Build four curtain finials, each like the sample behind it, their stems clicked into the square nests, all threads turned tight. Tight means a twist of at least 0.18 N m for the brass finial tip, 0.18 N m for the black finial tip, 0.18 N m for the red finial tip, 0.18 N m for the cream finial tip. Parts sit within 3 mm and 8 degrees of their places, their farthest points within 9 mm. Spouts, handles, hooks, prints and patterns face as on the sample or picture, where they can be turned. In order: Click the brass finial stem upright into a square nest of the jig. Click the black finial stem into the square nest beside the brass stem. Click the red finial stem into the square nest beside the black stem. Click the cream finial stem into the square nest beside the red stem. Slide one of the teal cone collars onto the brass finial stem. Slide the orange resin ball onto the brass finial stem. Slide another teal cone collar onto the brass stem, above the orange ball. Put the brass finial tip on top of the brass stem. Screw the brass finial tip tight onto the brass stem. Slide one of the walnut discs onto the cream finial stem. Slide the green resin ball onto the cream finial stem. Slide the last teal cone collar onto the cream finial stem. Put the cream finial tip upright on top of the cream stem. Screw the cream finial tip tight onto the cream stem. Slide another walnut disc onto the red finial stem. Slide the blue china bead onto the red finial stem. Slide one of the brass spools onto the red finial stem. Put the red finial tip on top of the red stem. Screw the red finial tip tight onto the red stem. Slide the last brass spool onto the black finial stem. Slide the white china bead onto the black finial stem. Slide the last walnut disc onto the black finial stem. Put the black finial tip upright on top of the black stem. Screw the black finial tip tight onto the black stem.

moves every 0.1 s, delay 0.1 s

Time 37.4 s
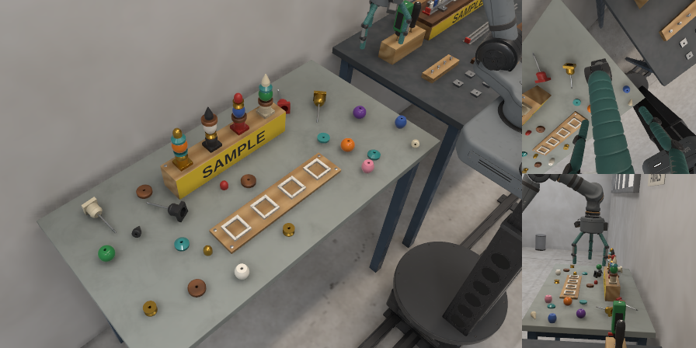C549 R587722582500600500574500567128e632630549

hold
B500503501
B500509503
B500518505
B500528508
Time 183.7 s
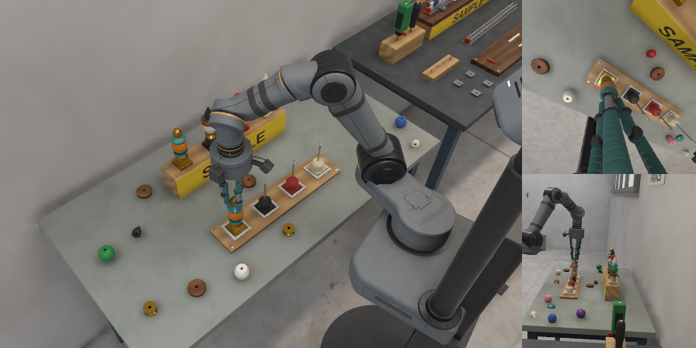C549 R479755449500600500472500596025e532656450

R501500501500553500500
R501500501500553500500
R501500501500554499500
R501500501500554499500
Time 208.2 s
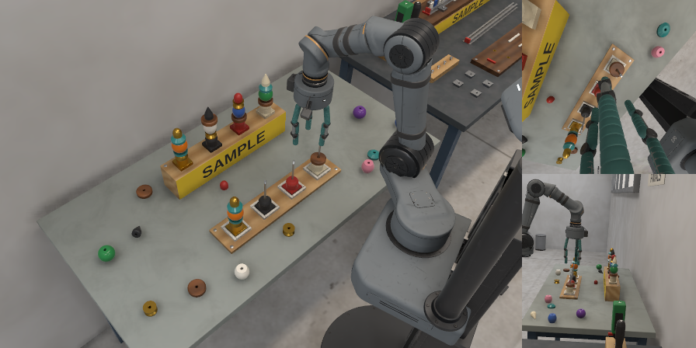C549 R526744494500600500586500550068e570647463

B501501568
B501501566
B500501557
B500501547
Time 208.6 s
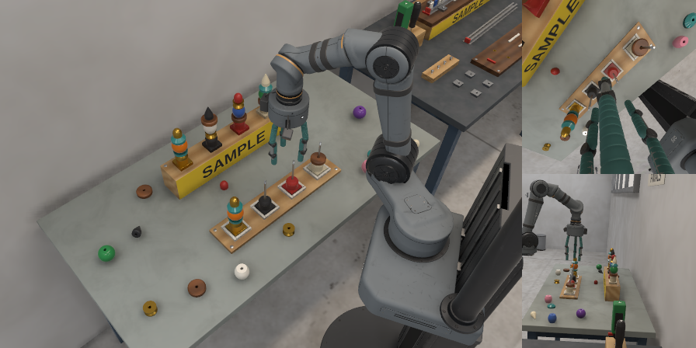C549 R510744477500600500574500567068e559647455

B500500533
B500500516
hold
hold
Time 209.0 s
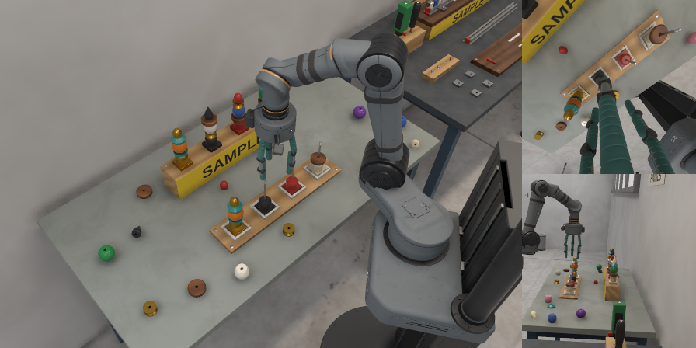C549 R505744469500600500569500573068e557647452

hold
hold
R483498494499502502500
R465496487498504504500
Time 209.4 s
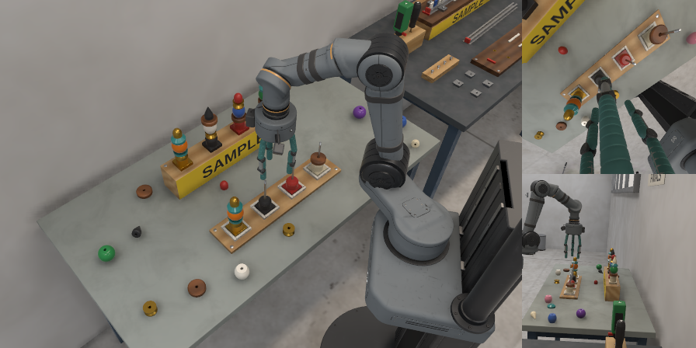C549 R505744469499600500569501572068e555648452

R453495483497504504500
R450494482496505505500
R449494481496506506500
R449496482497505507500
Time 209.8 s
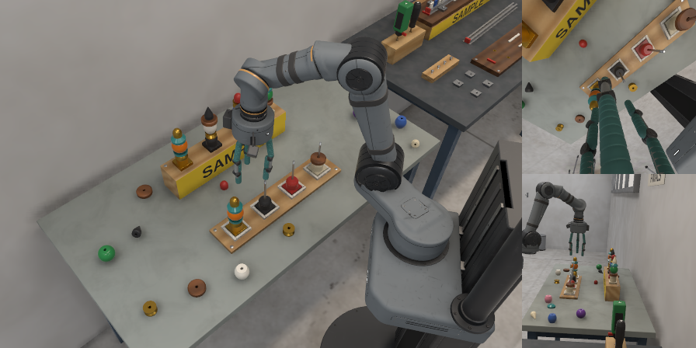C549 R484742461493600495574509567068e542650451

R448498481497505507500
R448500481496506507500
R447503481496506507500
R448506482496506507500
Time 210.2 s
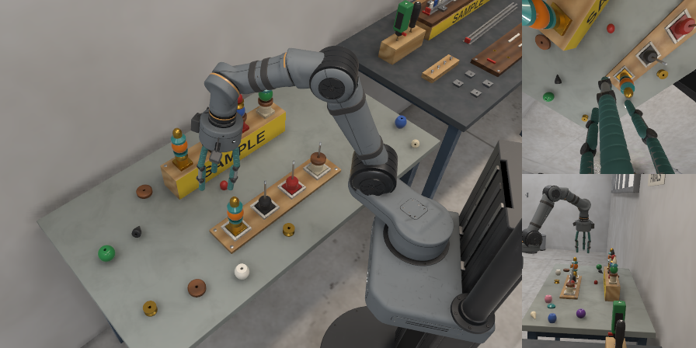C549 R462741453484598490578519560068e528655448

R448509482496506507500
R449511482497505507500
R450514483497505507500
R450517483496506507500
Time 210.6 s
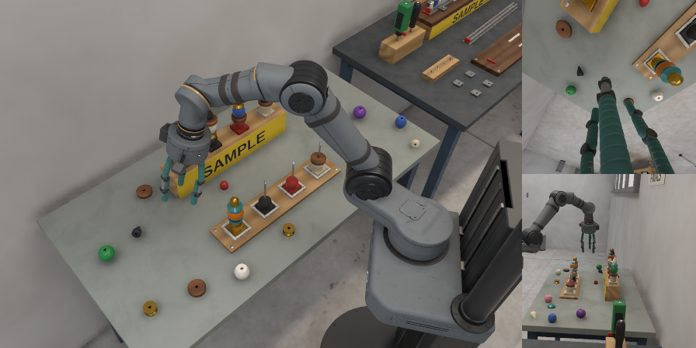C549 R440746445475596487581528552068e513663445

R451519483496506508500
R452521484497506508500
R453523484497506507500
R454525484497505507500
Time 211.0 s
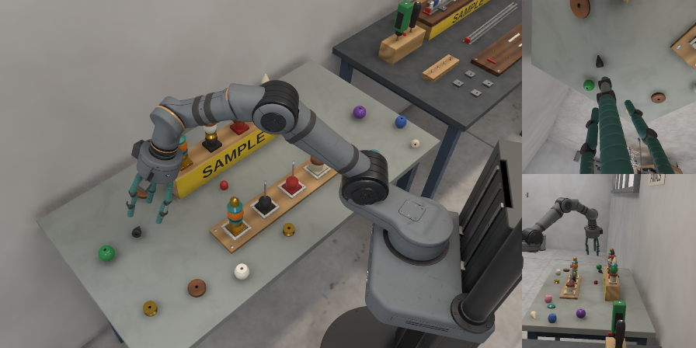C549 R419755437465592484582538543068e499674441

R454526484496505507500
R455525485496506507500
R458523487497506507500
R463520488498504506500
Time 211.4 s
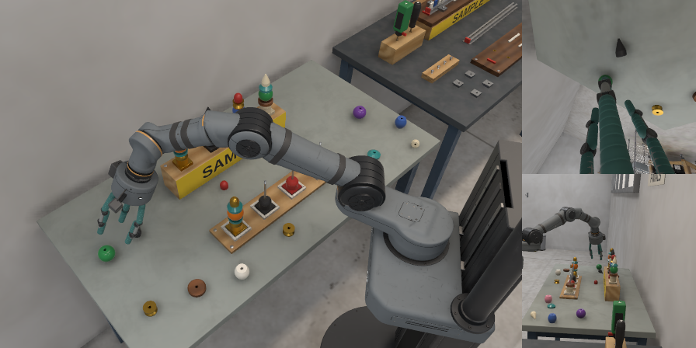C549 R399766430457588482581547534068e487690437

R477512493499503504500
hold
hold
hold
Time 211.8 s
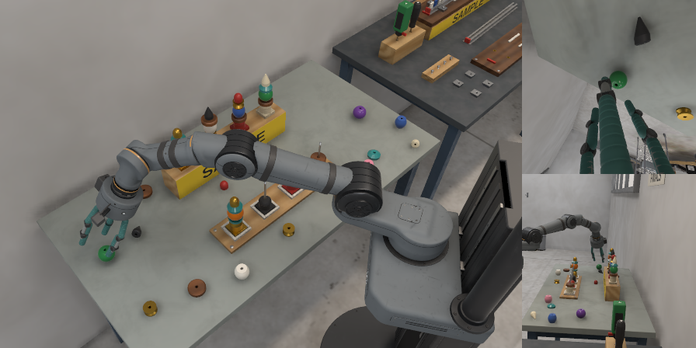C549 R391770427453586482581551530068e484696434

hold
hold
hold
hold
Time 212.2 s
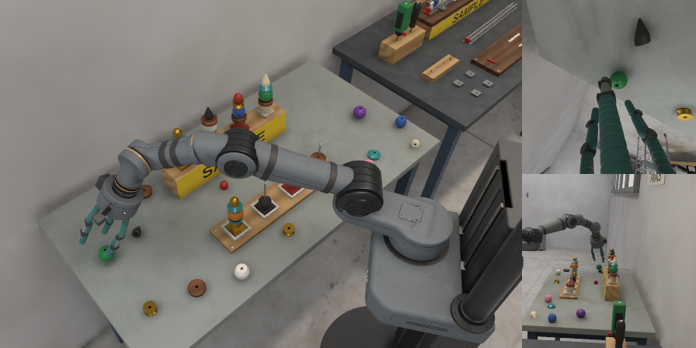C549 R391770427452586482580551530068e484695435

hold
hold
R498508499
R497517499
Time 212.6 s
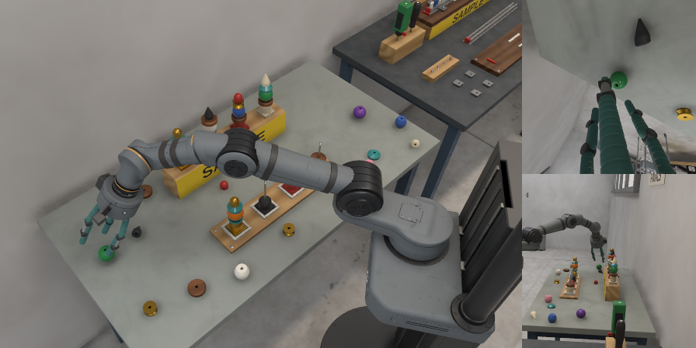C549 R391771427452586482580551530068e484696434

R496521499
R496520499
R497520499
R497518500
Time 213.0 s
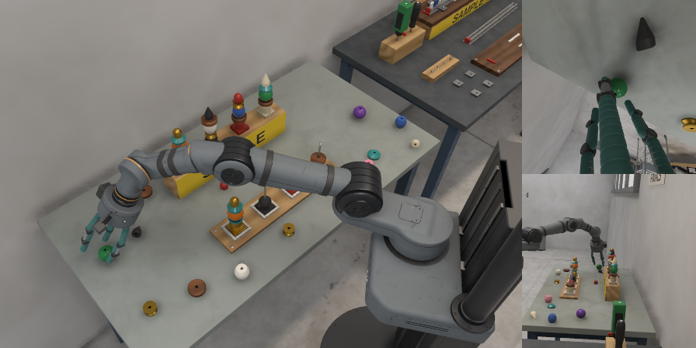C549 R390780427452586482580551530068e482703434

R498511500
hold
R500500500
R500500500
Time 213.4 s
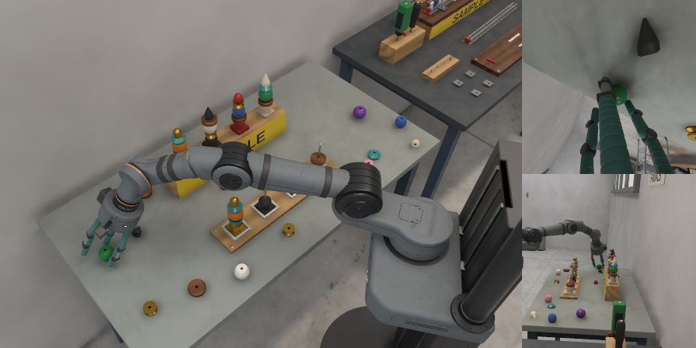C549 R389783427452586482580551530068e481705434

hold
R500501500500500500482
hold
R500501500
hold
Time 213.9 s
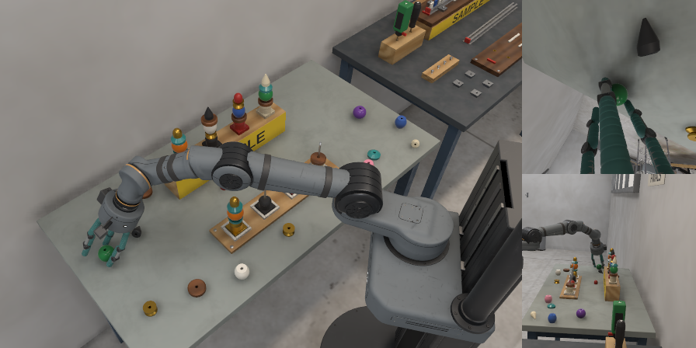C549 R389783427452586482580551530057e481705434

hold
hold
hold
R500500500500500500507
R501497500
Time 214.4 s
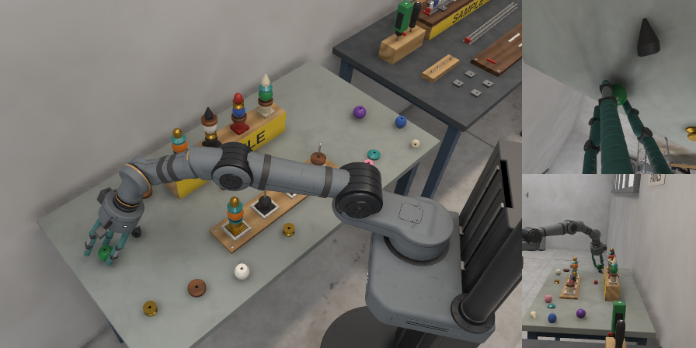C549 R389783427452586482580551530054e481705434

R506487503e507488506
R513476507e512474510
R527473515e522461517
R538476519e531456521
